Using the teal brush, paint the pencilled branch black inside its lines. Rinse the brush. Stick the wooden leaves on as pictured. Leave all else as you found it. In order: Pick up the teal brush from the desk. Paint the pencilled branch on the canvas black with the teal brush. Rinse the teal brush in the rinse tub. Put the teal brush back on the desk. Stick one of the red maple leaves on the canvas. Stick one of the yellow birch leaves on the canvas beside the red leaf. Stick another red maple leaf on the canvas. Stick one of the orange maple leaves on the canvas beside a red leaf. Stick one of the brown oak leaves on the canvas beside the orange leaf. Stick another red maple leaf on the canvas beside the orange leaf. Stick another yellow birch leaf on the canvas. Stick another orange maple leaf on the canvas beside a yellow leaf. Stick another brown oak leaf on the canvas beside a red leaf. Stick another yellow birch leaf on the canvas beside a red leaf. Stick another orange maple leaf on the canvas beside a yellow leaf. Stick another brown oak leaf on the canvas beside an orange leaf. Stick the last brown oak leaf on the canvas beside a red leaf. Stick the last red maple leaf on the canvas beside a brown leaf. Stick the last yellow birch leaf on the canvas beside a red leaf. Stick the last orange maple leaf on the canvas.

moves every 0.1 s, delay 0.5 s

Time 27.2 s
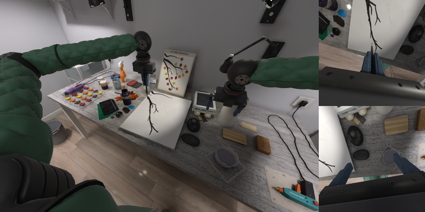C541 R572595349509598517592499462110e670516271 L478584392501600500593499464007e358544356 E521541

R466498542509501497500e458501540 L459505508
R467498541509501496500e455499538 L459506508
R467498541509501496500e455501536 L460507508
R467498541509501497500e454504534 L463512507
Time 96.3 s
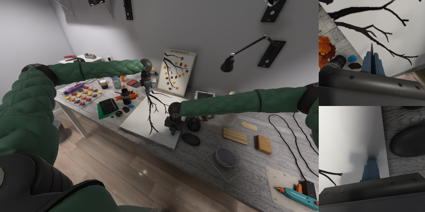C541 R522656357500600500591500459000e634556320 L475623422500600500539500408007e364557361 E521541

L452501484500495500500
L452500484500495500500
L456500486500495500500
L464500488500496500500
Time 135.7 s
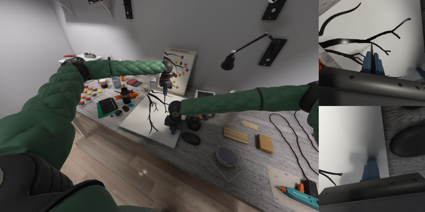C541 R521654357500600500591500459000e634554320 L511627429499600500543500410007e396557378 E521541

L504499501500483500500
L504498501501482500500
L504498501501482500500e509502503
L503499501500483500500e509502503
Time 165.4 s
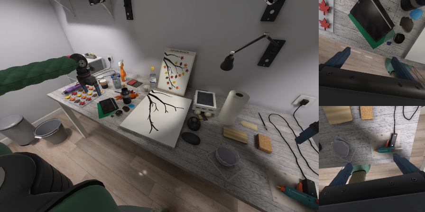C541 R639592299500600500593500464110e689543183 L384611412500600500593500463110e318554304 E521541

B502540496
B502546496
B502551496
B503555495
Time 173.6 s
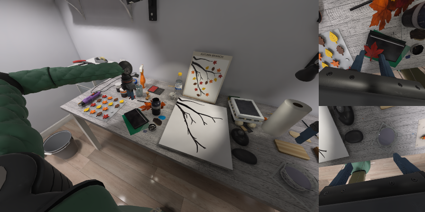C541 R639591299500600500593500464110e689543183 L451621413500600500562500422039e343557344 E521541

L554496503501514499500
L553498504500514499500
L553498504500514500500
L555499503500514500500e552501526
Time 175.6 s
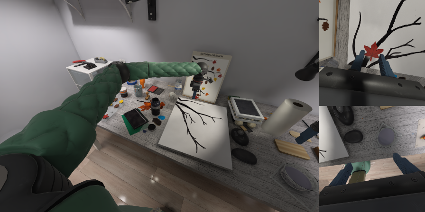C541 R638592298500600500593500464110e688543182 L569629422500600499460499408039e443562388 E521541

L524513502501508499500
L511507500
hold
hold
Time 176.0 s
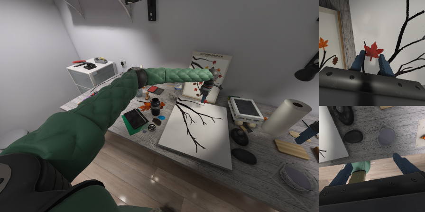C541 R638592298500600500593500464110e687543182 L587639423499600499444499417039e466568385 E521541

L498498500
hold
hold
hold
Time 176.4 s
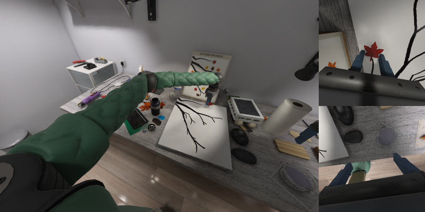C541 R638592298500600500593500464110e687543182 L598646424500600499434500425039e479572381 E521541

L497498500
hold
hold
hold
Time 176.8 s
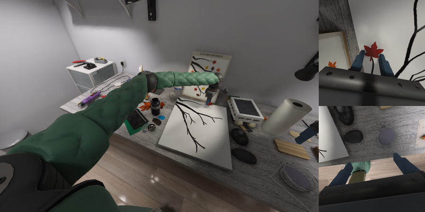C541 R638592298500600500593500464110e687543182 L598646424500600500434500425039e479572381 E521541

hold
L499505499
L499511499
L499512499
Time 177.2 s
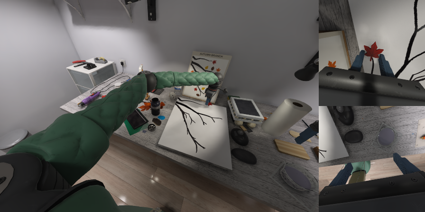C541 R638592298500600500593500464110e687543182 L598646425500600500434500425039e479572381 E521541

L499509499
L499507499
L499505499501500500500
L498502500
L498501499
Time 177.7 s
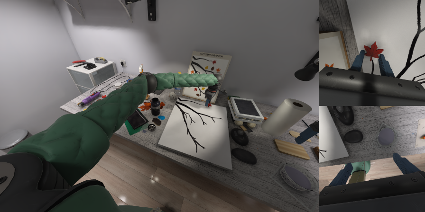C541 R638592298500600500593500464110e687543182 L598650425500600500434500425039e479574381 E521541

hold
hold
L498500499
L498499499500500500510
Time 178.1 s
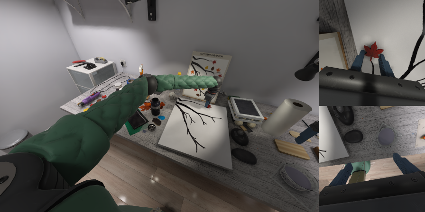C541 R638592298500600500593500464110e687543182 L598653425500600500434500425039e480576381 E521541

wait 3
L499497500
L499493500
L498487499500501500496
L491479500500504500500e498491501
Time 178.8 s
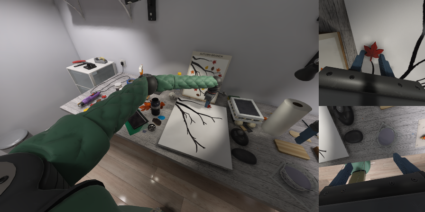C541 R638592298500600500593500464110e687543182 L598653424500600500434500425041e480576381 E521541

L481474501500508500500e489487505
L465476502500509500500e472489508
L452481503500509500500e460495509
L448485505499509500500e457497507
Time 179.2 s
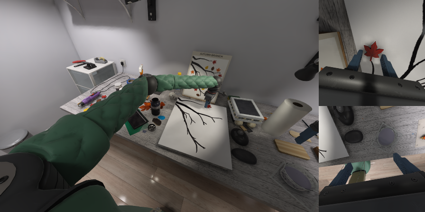C541 R638592298500600500593500464110e687543182 L598652424500600500434500425049e480576381 E521541

L446486505499509500500e457496506
L448487505500509500500e458495504
L448488505500509500500e458494502
L446490506499509500500
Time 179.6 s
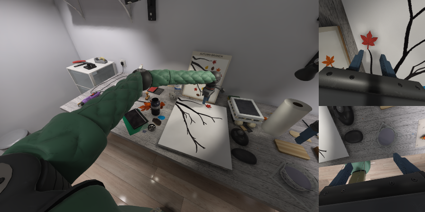C541 R638592298500600500593500464110e687543182 L589643425500600501427500431045e470569384 E521541

L445491508499509500500
L446493509500510500500
L446494509500510501500e461496495
L448496509500510501500e464495494
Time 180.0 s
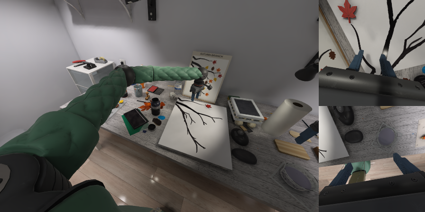C541 R638592298500600500593500464110e688543182 L570638427500600500420500441045e447566387 E521541

L447496510500510500500
L447498510499510500500
L446498511499510500500
L447498511500510500500e468499490
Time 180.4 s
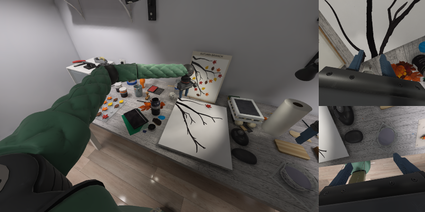C541 R638591298500600500593500464110e688543182 L547634431501600500412501453045e425564386 E521541

L446498511500510500500e468496489
L447498511500510500500
L446500511500510500500
L446501510500511500500
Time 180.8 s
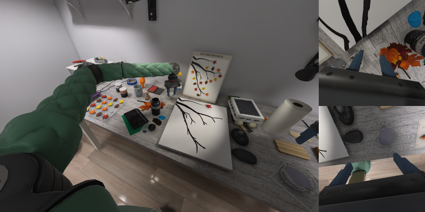C541 R638592298500600500593500464110e688543182 L521633436500600500405500469045e406562383 E521541

L446501508500511500500e472498486
L447501506500510500500
L446502505500510500500
L447504503500510500500
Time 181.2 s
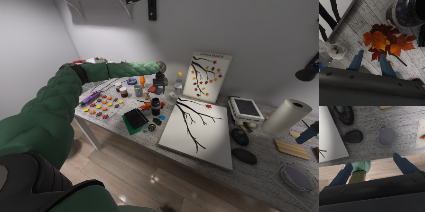C541 R639592298500600500593500464110e688543182 L498632441500600500401500484045e390561377 E521541

L445505501500511501500
L446507499500511501500e474500481
L447508497500510500500e476500481
L448508495500510500500e476501480
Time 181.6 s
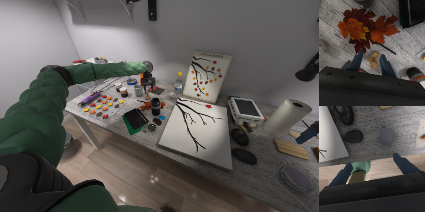C541 R639592298500600500593500464110e688543182 L475633445500600500400500500045e374560369 E521541

L447509494500510500500e477501480
L448512492500510500500e477505478
L451510491501510500500e478501478
L461509492500508500500
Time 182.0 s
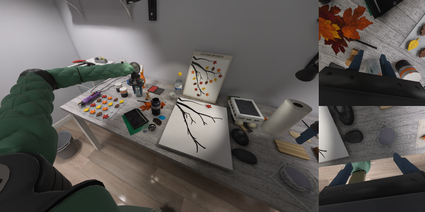C541 R639592298500600500593500464110e689544182 L454636446500600500401500515045e361561360 E521541

L474506494500505500500
L487501497500503500500
L496499498
hold
